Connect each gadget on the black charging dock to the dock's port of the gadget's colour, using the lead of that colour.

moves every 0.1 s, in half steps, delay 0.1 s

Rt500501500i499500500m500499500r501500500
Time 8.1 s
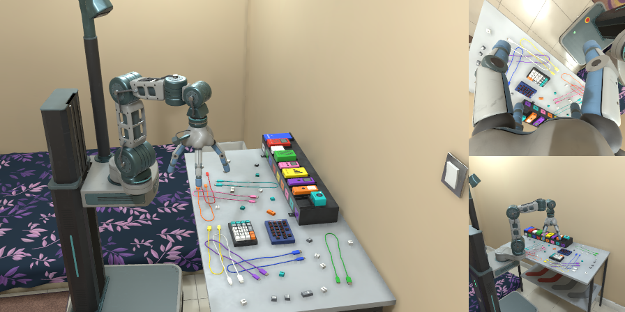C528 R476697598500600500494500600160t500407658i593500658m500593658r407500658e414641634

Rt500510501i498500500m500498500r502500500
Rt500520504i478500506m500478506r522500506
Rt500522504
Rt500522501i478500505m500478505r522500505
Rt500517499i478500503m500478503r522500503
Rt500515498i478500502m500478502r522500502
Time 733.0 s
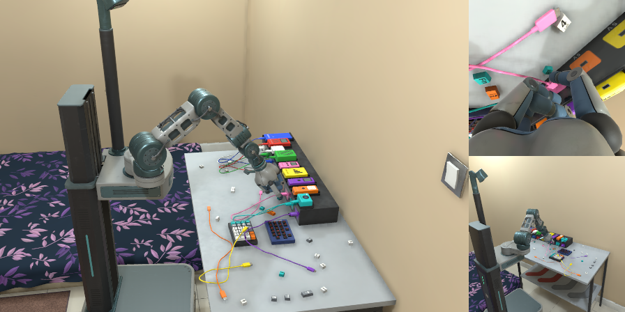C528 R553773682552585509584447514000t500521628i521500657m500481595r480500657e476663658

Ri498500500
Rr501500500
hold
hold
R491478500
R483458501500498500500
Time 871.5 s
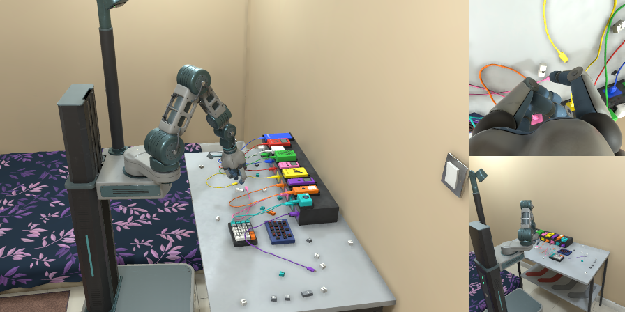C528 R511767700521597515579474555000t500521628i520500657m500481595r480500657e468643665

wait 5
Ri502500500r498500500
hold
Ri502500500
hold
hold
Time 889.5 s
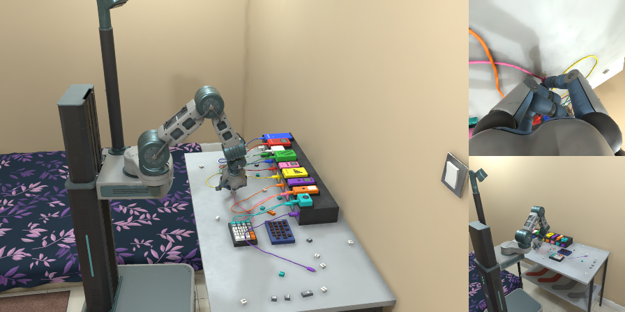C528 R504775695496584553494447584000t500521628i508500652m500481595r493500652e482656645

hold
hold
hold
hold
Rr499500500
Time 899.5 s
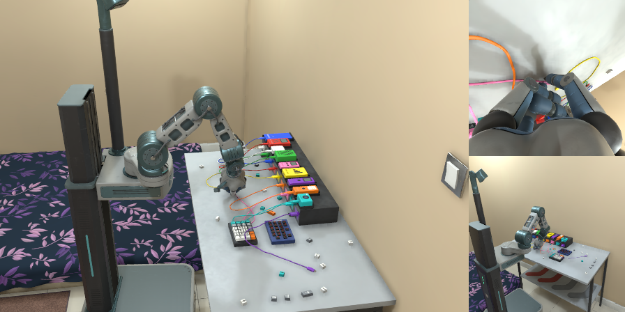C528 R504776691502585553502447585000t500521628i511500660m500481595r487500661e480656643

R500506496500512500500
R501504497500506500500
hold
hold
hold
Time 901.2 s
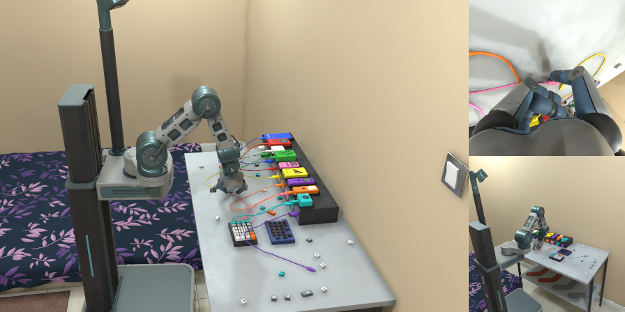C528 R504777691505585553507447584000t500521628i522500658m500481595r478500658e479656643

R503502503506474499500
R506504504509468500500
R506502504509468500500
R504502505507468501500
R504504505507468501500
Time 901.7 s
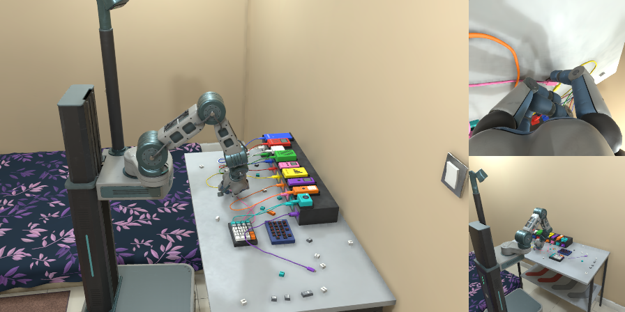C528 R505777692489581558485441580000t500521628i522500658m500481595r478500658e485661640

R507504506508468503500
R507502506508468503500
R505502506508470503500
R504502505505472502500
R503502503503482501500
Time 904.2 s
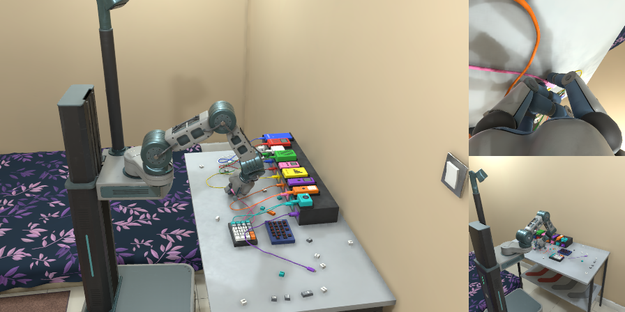C528 R505778693469577557463436567000t500521628i514500661m500481595r487500661e494669641

Ri483500491r515500492
Ri485500492r512500493
hold
R501498502
R503484503
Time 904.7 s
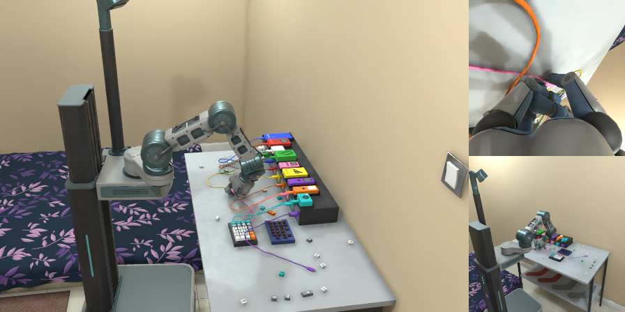C528 R505778693469576557463436567000t500521628i513500660m500481595r486500660e494669641

R504468505500504500500
R510468508497522499500
R516476515493542499500
R522482521491554500500
R524482524491558500500
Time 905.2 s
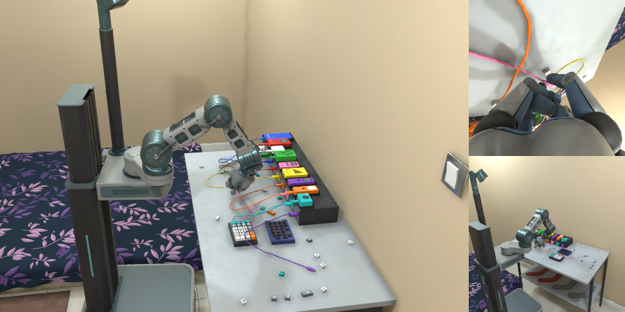C528 R508771696482579559478438575000t500521628i512500660m500481595r486500660e487660642

R527484525491558500500e460462523
R527484525491558500500e458466528
R527484525489558500500e463462539
R529484526490558502500
R531484530491560504500
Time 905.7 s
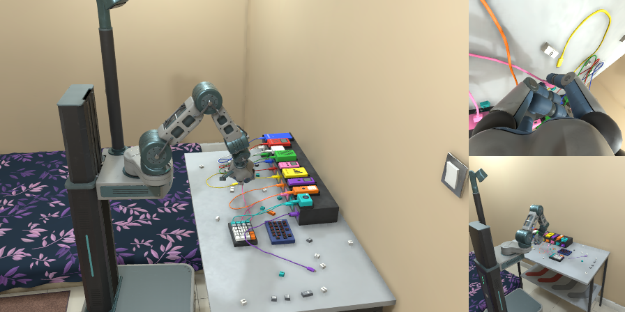C528 R516767702513584553521445581000t500521628i512500660m500481595r486500660e478651651

R528484529491560504500
R528484529492558506500
R531486530492558506500
R531486530493560508500
R531484530493560508500
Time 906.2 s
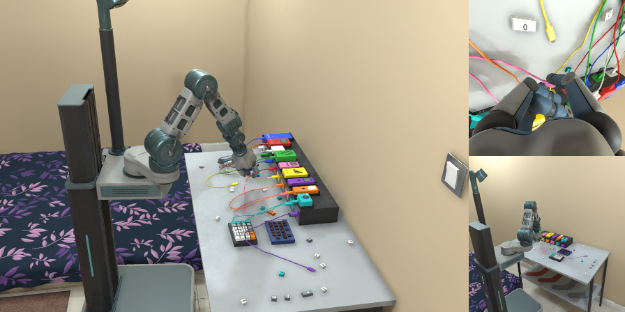C528 R525764709532588534563453561000t500521628i512500660m500481595r486500661e473645665

R532484527495560509500
R532486527495558509500
R530488524497552508500
R529488520496542506500
R530490513497526503500e512512521
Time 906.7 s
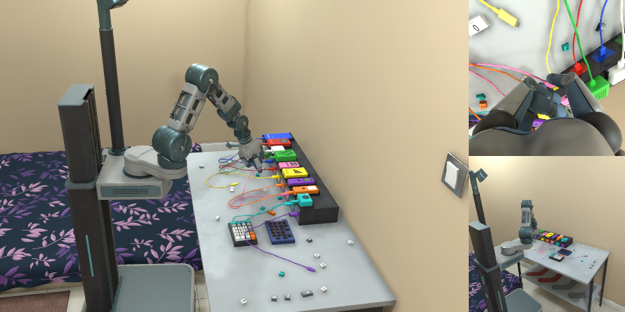C528 R534760716537592513589461523000t500521628i512500660m500481595r485500661e475645677

R528490509
R527490506
R524492505
R515496504
hold
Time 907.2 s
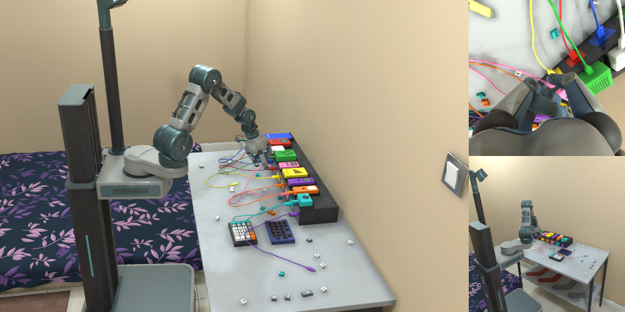C528 R541757718537593509591462517000t500521628i512500660m500481595r485500661e477647678

hold
hold
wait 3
R508502503
R518504505497502499500
R522506505496502500500
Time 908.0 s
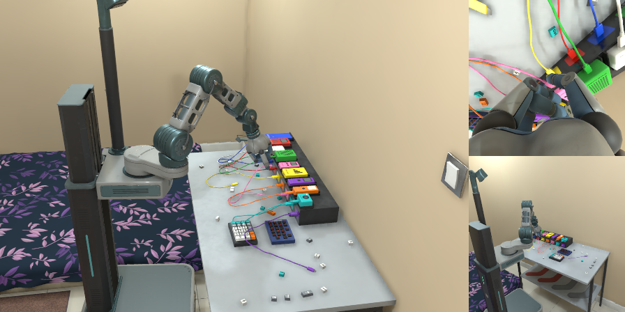C528 R542757718537592509591462517000t500521628i512500660m500481595r485500661e479648680

R521506508494502501500
R520504504
R518504505496502500500
R510502502
R503500503499500498500
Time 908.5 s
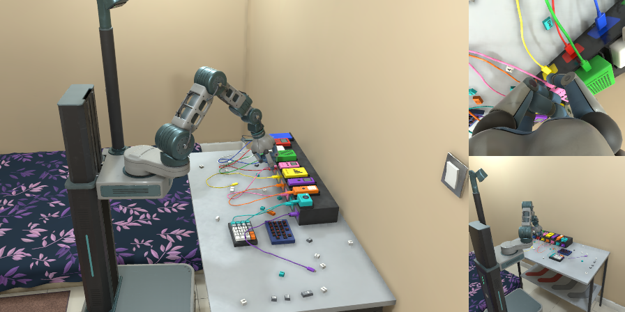C528 R547759719537593504591463517000t500521628i512500660m500481595r486500661e482650683

hold
hold
R504500500
R507500501
R509500500
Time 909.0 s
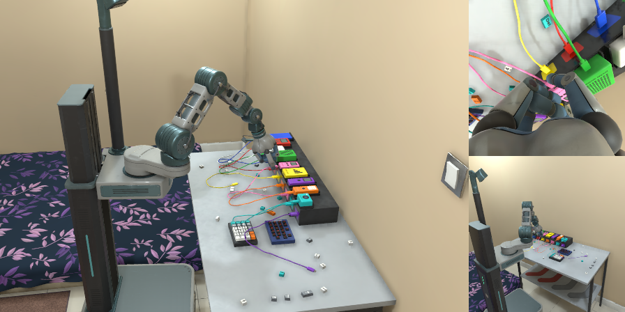C528 R548759720538593504591462517000t500521628i512500660m500481595r486500661e482650684

R510500502
hold
hold
hold
R504500500500500496500
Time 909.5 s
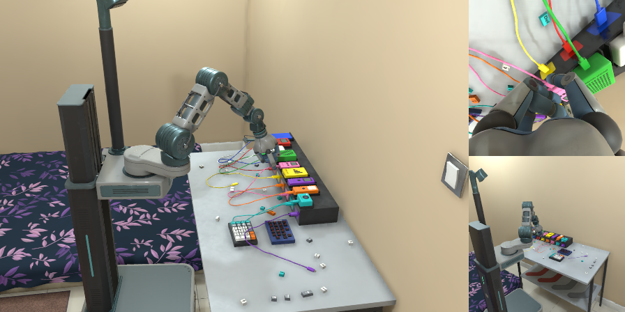C528 R549759720537593504591463517000t500521628i512500660m500481595r485500661e483651684

R504502500502500490500
hold
R505500502501500497500
R508498503498500510500
R510494502497500519500
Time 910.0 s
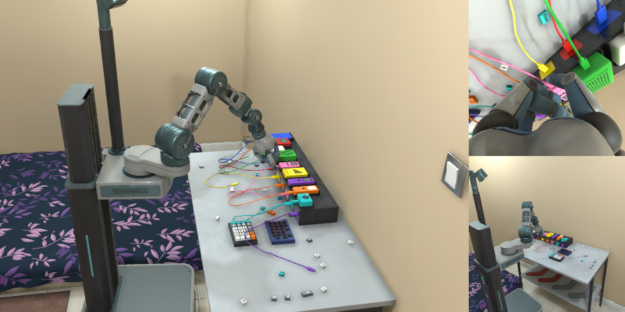C528 R549759720538592504591462517000t500521628i512500660m500481595r485500661e483651684

R510494502498500516500
R507498501500500504500
R505502502502500490500
R505504502503500483500
R504504500502500486500
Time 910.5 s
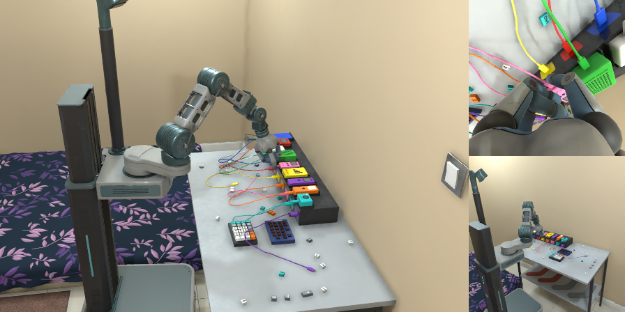C528 R550759720537593504591463517000t500521628i512500660m500481595r485500661e483651684

hold
hold
hold
R510498502500500504500
R512496501500500509500
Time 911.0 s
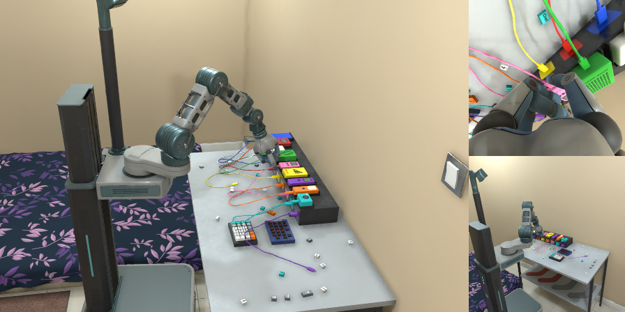C528 R550759720538592504591462518000t500521628i512500660m500481595r485500661e483651684

R510498502499500507500
R507500501
R507502501502500495500
R507502501502500490500
hold
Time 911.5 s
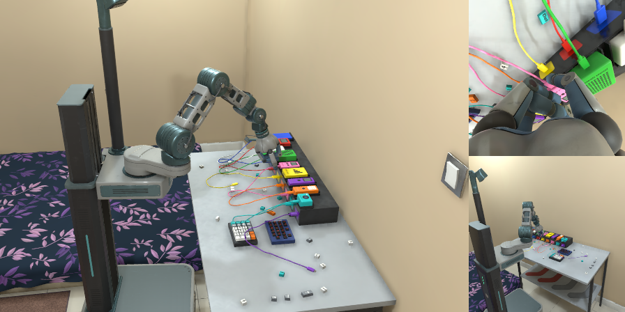C528 R550759720537593504591463518000t500521628i512500660m500481595r485500660e484651684

hold
R510500502
R512500501501500502500
hold
hold
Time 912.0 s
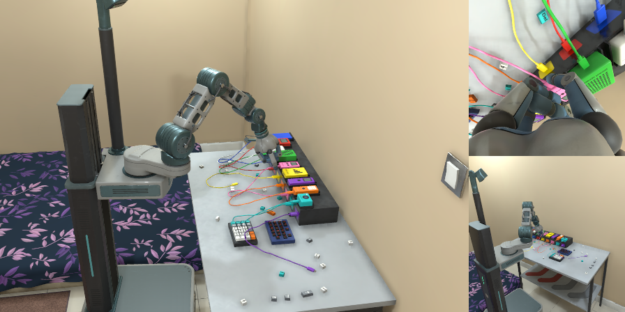C528 R551759720537593504591463518000t500521628i512500659m500481595r485500660e484651684

hold
R512500501
hold
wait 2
R504500500
R502500499
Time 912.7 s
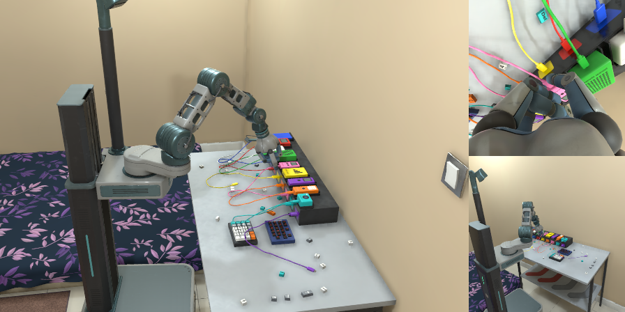C528 R551759720537593504591463518000t500521628i512500660m500481595r485500660e484651684

hold
hold
Ri509500500r496500500
Rr494500500
Rr492500500
Ri507500500r495500500
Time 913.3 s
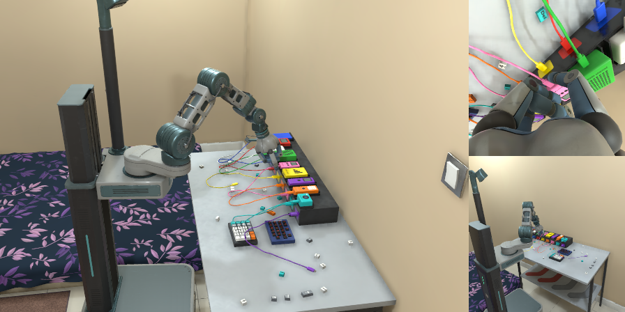C528 R551759720537593504591463518000t500521628i519500659m500481595r481500660e484651684

Ri502500499r499500499
R498500501i500500499r501500498
Ri498500499
Ri499500499r501500498
Rr500500499
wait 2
R490502498504502489500
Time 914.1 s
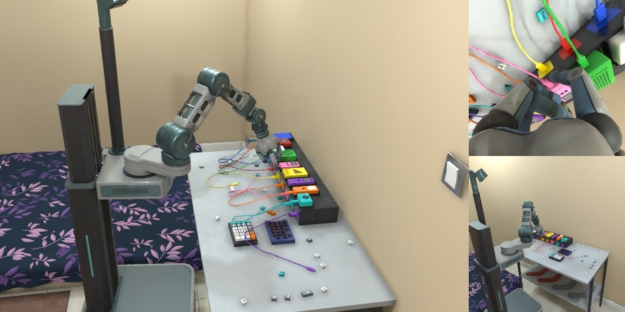C528 R551759720537593504591463518000t500521628i520500658m500481595r480500658e484651684

R482504495506504480500
R479504492507502477500
R483504497506500480500
R490504498503502488500
hold
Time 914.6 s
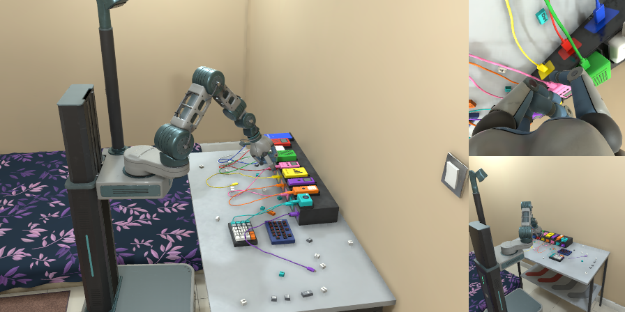C528 R548760719552585508584448514000t500521628i520500658m500481595r480500658e478650684

hold
hold
Ri491500500r509500500
hold
hold
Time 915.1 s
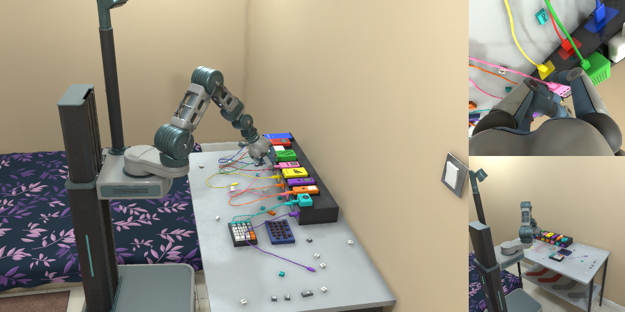C528 R547760719552585508584447513000t500521628i515500658m500481595r485500658e478650685

Ri495500500r505500500
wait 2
Ri498500499r504500499
Ri496500498r505500497
Ri495500497r506500496
Ri494500496r507500495
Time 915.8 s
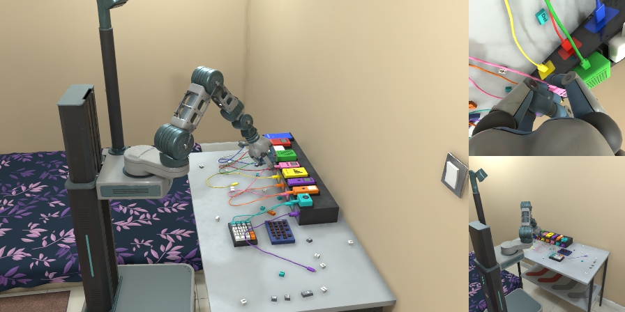C528 R547760719552585508584447513000t500521628i511500658m500481595r490500658e478650685

Ri493500496r507500495
Ri493500496r508500495
hold
R504500498500498500500
R506500499
R509500500
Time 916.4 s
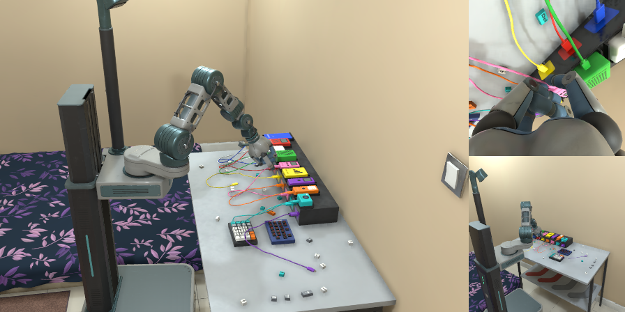C528 R548760719552585508584447514000t500521628i510500657m500481595r490500657e479650684

R512498501
R514498502
R517498503i499500501r501500501
Rr502500501
R516498502r503500501
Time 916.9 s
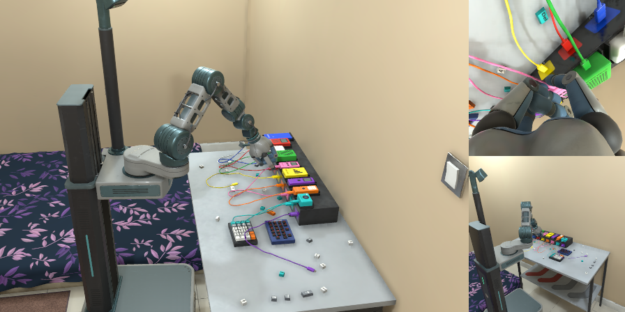C528 R548760719551585508584448515000t500521628i510500657m500481595r489500657e479650684

Ri498500501r504500501
Ri497500500r505500500
R514500502i496500499r505500499
R510500502
R503500501
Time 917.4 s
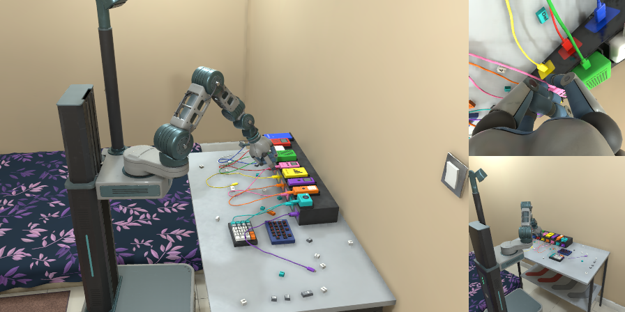C528 R548760719551585508584448514000t500521628i511500659m500481595r491500659e479650684

hold
hold
Ri508500501r491500501
hold
Ri509500501
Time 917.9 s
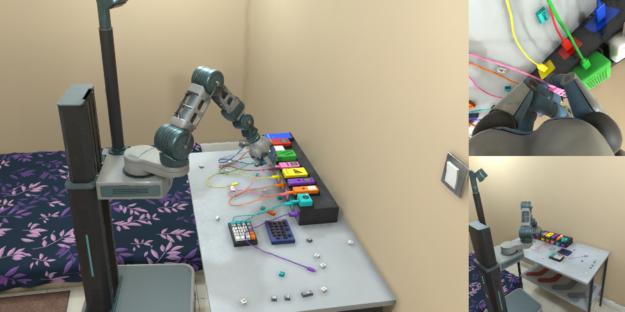C528 R548760719552585508584447514000t500521628i513500659m500481595r488500660e479650684

Ri509500500r491500500
Ri503500499r496500499
Ri500500498r498500498
Ri498500498r501500498
hold
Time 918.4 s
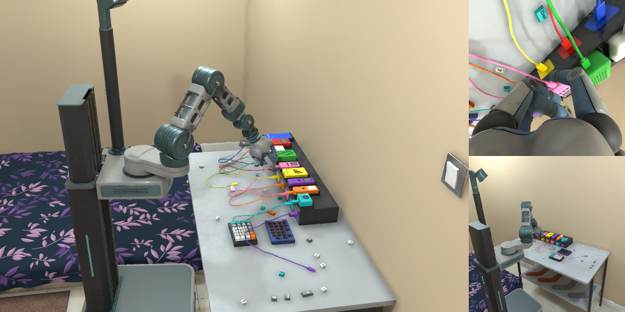C528 R548760719552585508584447514000t500521628i520500658m500481595r480500658e479650684

hold
R490480498
R479462496500498500500
R455470492500492500500
R433494488500486500500
R417518487500482500500e461490476
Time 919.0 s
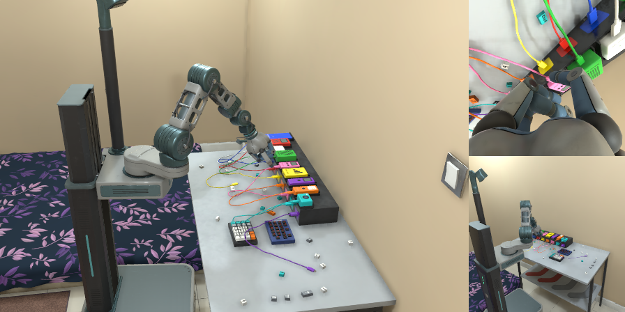C528 R542755718552585511583447517000t500521628i520500658m500481595r480500658e472645679

R407530487500478500500
R404536486500478500500
R407538487501478502500
R411536488501478502500e471504500
R417532487500480500500e461510491
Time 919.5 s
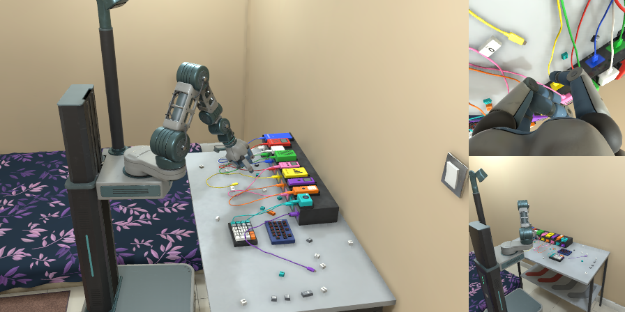C528 R517763715549585521578447533000t500521628i520500658m500481595r480500658e463644678

R436524489500484500500e467510491
R455516494501490502500e481506497
R479510498e494502501
R493504499e497500499
R500500500500498500500
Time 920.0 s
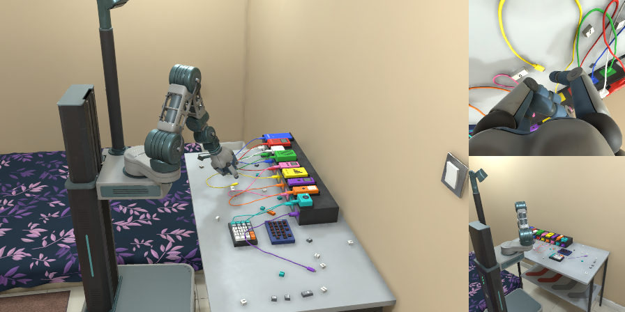C528 R504768713547585526574447540000t500521628i520500658m500481595r480500658e458646677

hold
hold
hold
hold
hold
R499518498500498500500
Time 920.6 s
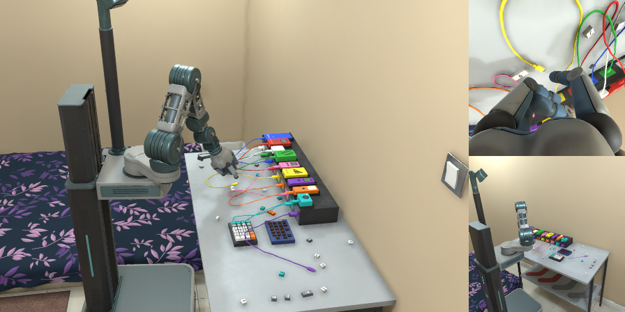C528 R505768713546585526574447541000t500521628i520500658m500481595r480500658e458646677

R501538497498494501500
R503540497498494501500
R501532497500496500500
R499524498
R500518500
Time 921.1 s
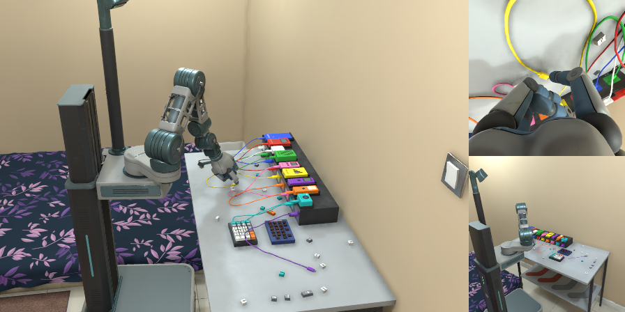C528 R505776713545585527572447544000t500521628i520500658m500481595r480500658e462652683

R500510500
hold
hold
hold
Ri483500492r518500492
Ri481500491r519500491
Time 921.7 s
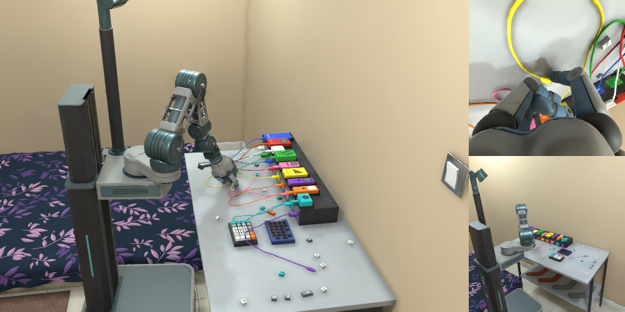C528 R505778713545585527572447544000t500521628i519500658m500481595r481500658e463653683

Ri482500490r518500490
Ri483500488r517500488
Ri483500488r517500488
hold
hold
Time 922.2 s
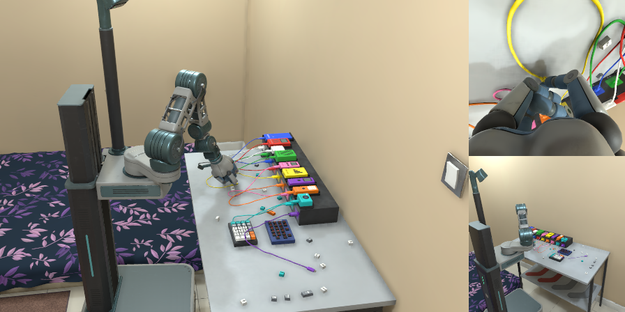C528 R505778713545585527572447544000t500521628i507500653m500481595r493500653e463653683

hold
hold
R500486500
R500476500
R500480500
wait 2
